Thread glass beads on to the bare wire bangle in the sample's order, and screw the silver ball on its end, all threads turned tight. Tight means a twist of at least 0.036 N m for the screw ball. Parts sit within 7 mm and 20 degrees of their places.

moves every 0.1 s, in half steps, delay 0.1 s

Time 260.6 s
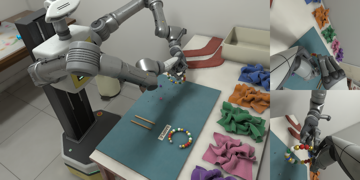C540 R544665467566575495564447556000t518538622i519562623m507547576r490544568e449588403 L534661474455507411445419521002t517462634i517437635m507451568r489453560e510609602

R496502496554566494500t500508498m500500497r500500497 Lt507485495
R494502497538550495500t500508498m500500497r500500497 Lt507485495
R494500500517524498500t500508498m500500497r500501497 Lt507485495
Lt507485495
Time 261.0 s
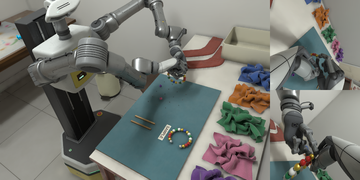C540 R544665467566575495575435508000t518539622i519563624m507547572r490544564e453591408 L535661473455507411446419521002t517462634i517437635m507451568r489453560e510609602

R497498500t500507497m500500497r499501498 Lt507485495
Lt507485495
Rt500507498m500501498r500501498 Lt507485495
Lt507485495
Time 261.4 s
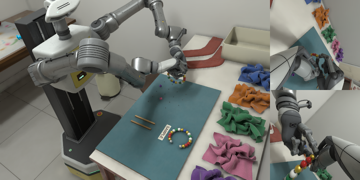C540 R544665467566575494575435508000t518539622i519563624m507547569r489545561e454591408 L535661473455507411446419521002t517462634i517437635m507451568r489453560e510609602

R500496500 Lt507485495
Lt507485495
Lt507485495
Lt507485495
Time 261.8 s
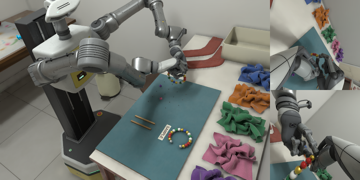C540 R544665467566575494575435508000t518539622i519563624m507548568r489546560e454591408 L535661473455507411445419521002t517462634i517437635m507451568r489453560e510609602

Rt500508497m500501499r499501500 Lt507485495
R497498500501500499500t500505498i501495498r500501500 Lt507485495
R497498500501502499500t500501500i500499500m500499500r501500500 Lt507485495
R497500500503502500500t500499500i500501500m500499501r501499500 Lt507485495
R497498500503502500500r500499500 Lt507485495
R499498499494494500500t500499500i500501500e499496501 Lt507485495
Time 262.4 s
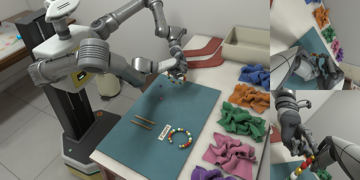C540 R544665467566575494575434506002t517537622i519564624m507548568r490546560e454591408 L535661473455507411445419521002t517462634i517437635m507451568r489453560e510609602

R500498500473470500500t500499500i500501500 Lt507485495
R500496503453446502500t499496500i499504500e475478482 Lt507485495
R500498500443434506500t499495500 Lt507485495
R499496499440432506500 Lt507485495
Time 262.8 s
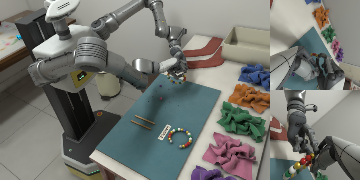C540 R545665468567574494570440539006t517535622i518567624m507548568r489546560e450587405 L535661473455507411445419521002t517462634i517437635m507451568r489453560e510609602

R497496500440432506500 Lt507485495
R497500497449440506500t500501500 Lt507485495
R499500493469464504500t500501500 Lt507485495
Lt507485495
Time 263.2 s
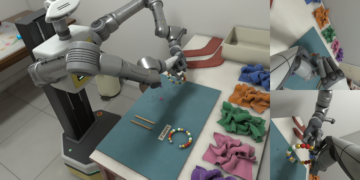C540 R545665468567574494544467584009t517532622i518568624m507548568r489546560e446591397 L535661473455507411445419521002t517462634i517437635m507451568r489453560e510609602

Rm500499505r500499505 Lt507485495
R496496501m500500506r500497507 Lt507485495
Rm500500507r500498507 Lt507485495
Rm500500507r500499506 Lt507485495
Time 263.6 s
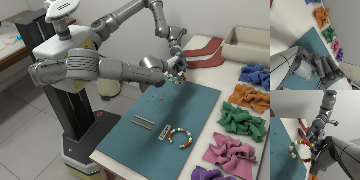C540 R545665467566575494542469585009t517532622i518568624m507547573r489543566e446592396 L535661474455507411446419521002t517462634i517437635m507451568r489453560e510609602

R496498498 Lt507485495
Lt507485495
R496498498r500500501 Lt507485495
Lt507485495
Rm500500501 Lt507485495
Rt500501500i500498500 Lt507485495
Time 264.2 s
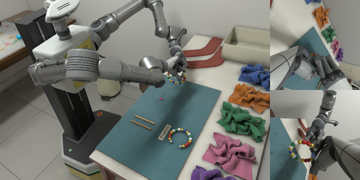C540 R544665467566575494542469585009t517532622i518568624m507547580r489543571e446592396 L535661473455507411446419521002t517462634i517437635m507451568r489453560e510609602

R496498498500498500500t501504500i501495500 Lt507485495
Rt501505500i501494500 Lt507485495
R494500497501498499500t501505500i501494500 Lt507485495
Rt501505500i501494499 Lt507485495
R497498500t500501499i500497498 Lt507485495
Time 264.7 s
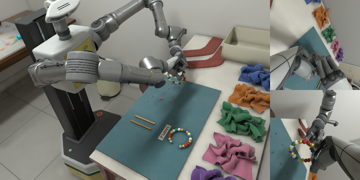C540 R544665467567575496541468585002t517537622i519563625m507547580r489543571e446594394 L535661473455507411446419521002t517461634i517437635m507451568r489453560e510609602

Rt500504498i500495497m500500498r500501499 Lt507485495
R497498503513514499500t500507497i501492496m500500496r500500497e506480522 Lt507485495
R496498501531534499500t501508497r500500497 Lt507485495
R496496501541548498500t500508498m500500497r500500497 Lt507485495
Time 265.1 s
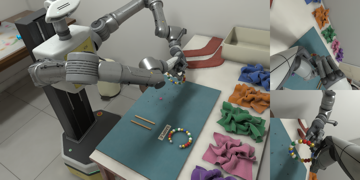C540 R544665467566575496546463580001t517537622i519562624m507547577r489543569e446590398 L535661473455507411446419521002t517462634i517437635m507451568r489453560e510609602

R496500498544552498500t500508498m500500497r500500497 Lt507485495
R496500496533538497500t500508498m500500497r500500497 Lt507485495
R496500496514518498500t500508497m500500497r500500497 Lt507485495
Rt500507498m500500497r500501497 Lt507485495
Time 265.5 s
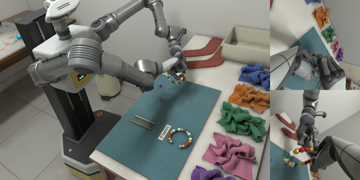C540 R544665467566575496566445551000t518538622i519562624m507547574r489543565e449588403 L535661474455507411446419521002t517462634i517437635m507451568r489453560e510609602

Lt507485495
Rt500507498m500500497r500501498 Lt507485495
R499498501514516498500e509502513 Lt507485495
R497498500531536496500t500507498m500501498r500501498 Lt507485495
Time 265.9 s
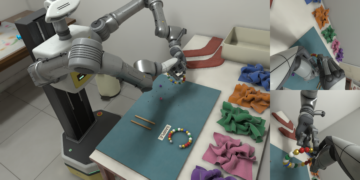C540 R544665467566575496567444550000t518538622i519562624m507547570r489545562e449588404 L535661473455507411446419521002t517462634i517437635m507451568r489453560e510609602

R496498501541548498500 Lt507485495
R494498500544550498500t500507498m500501499r500501499e529524523 Lt507485495
R496500498533538497500t500507497r499501499 Lt507485495
R496500498t500507497 Lt507485495
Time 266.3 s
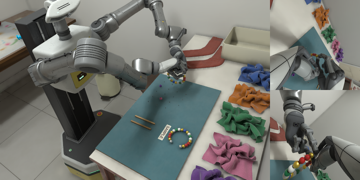C540 R544665467566575496575435509001t518538622i519562624m507548568r489546561e454591408 L535661473455507411446419521002t517462634i517437635m507451568r489453560e510609602

Rt500507498 Lt507485495
Rt500507498 Lt507485495
Lt507485495
Lt507485495
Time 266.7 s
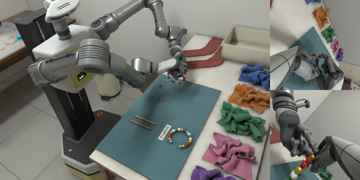C540 R544665467566575496575434504001t518538622i519562624m507548568r488546560e454592408 L535661473455507411446419521002t517462634i517437635m507451568r489453560e510609602

Rt500507498i502492496 Lt507485495
R499496501t500507498 Lt507485495
Rt500507498 Lt507485495
Rt500507498i501492496 Lt507485495
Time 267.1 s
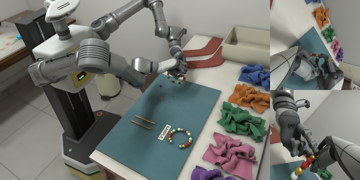C540 R544665467566575496575434504001t518538622i520562624m507548568r488546560e454591408 L535661473455507411446419521002t517462634i517437635m507451568r489453560e510609602

Rt500507498 Lt507485495
Rt500507498 Lt507485495
Rt500505498i501495497 Lt507485495
R497498500501502499500t500501500i500499500 Lt507485495
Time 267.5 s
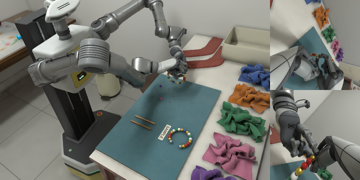C540 R544665467566575496575434504001t518538622i519562624m507548568r488546560e454591408 L535661473455507411446419521002t517462634i517437635m507451568r489453560e510609602

Rt500499500i500501500 Lt507485495
R497498500503504500500 Lt507485495
R497498500496496501500t500499500 Lt507485495
R499498501472468501500t500499500i500501500e485486489 Lt507485495
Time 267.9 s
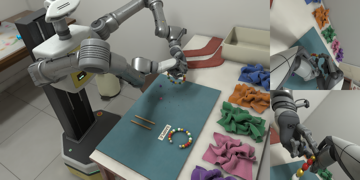C540 R544665467566575495575434504003t517536622i519564625m507548568r488546560e454592408 L535661474455507411446419521002t517462634i517437635m507451568r489453560e510609602

R500496500450442502500t499496500i500504500 Lt507485495
R497498500440430503500t499495499i499506499m500499504r500498504e470480470 Lt507485495
R496498498439428504500t499495499i499504499m500500506r500499506 Lt507485495
R497498500437428505500t500498500m499500506r500500507 Lt507485495
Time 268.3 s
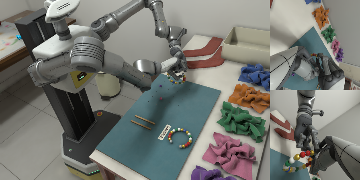C540 R544665468567574496561448559010t517531622i518569624m507547572r488545563e449587403 L535661473455507411445419521002t517462634i517437635m507451568r489453560e510609602

R497500497445438504500t500501500m499500507r501499506 Lt507485495
R498500491467464503500r501499505 Lt507485495
Rt500502500m500499504 Lt507485495
Rm500500502r500499502 Lt507485495
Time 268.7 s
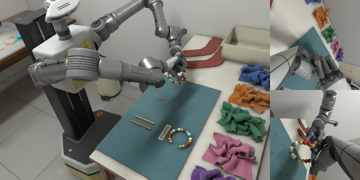C540 R544665467567574495541468585010t517532622i518570624m507547578r489544570e446592396 L535661473455507411446419521002t517462634i517437635m507451568r489453560e510609602

Lt507485495
R499498499t500501500i500498500 Lt507485495
R499498496500498503500t501504500i501495500m500500501 Lt507485495
R497498494501498504500 Lt507485495
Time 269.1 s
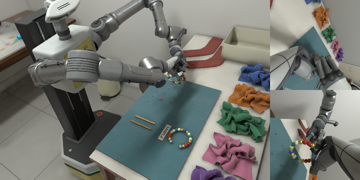C540 R544665467566575496541469585007t517534622i518568624m507547579r489543571e446594395 L535661473455507411446419521002t517462634i517437635m507451568r489453560e510609602

Rt501504500i501495500 Lt507485495
Rt500504500i500495500 Lt507485495
R496498501t501504500i500495500 Lt507485495
R496498501506506500500t500501500i500498499 Lt507485495
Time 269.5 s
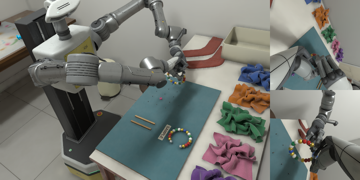C540 R544665467565576497541469585001t517537622i519564625m507547580r489543571e446595394 L535661473455507411446419521001t517461634i517437635m507451568r489453560e510609602

R497498503521524500500t500504498i501495497m500500498r500501498 Lt507485495
R497498503534542499500t500507497i501493495m500500496r500500497e512452554 Lt507485495
R497498500541550498500t500507497i501493496r500500497 Lt507485495
R496498498537546496500t500508498i501493497m500500497r500500497e516478545 Lt507485495
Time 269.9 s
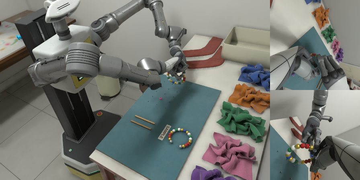C540 R544665468564577497560452564001t518538622i519562623m507547577r489543569e447587402 L535661474455507411446419521002t517462634i517437635m507451568r489453560e510609602

R496500496521528497500t500508498m500500497r500500497 Lt507485495
Rt500507498m500500497r500500497 Lt507485495
Rt500507498m500500497r500501497 Lt507485495
Rt500507498m500500497r500501497 Lt507485495
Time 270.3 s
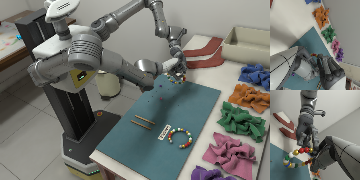C540 R544665467565576496566446552000t518538622i519563623m507547573r489544565e448586405 L535661473455507411446419521002t517462634i517437635m507451568r489453560e510609602

R497496500504508499500e504508499 Lt507485495
R497496500521526500500t500507498m500500497r500501497e512524495 Lt507485495
R497498500536542497500 Lt507485495
R496500498541550498500t500507498m500501498r500501498 Lt507485495
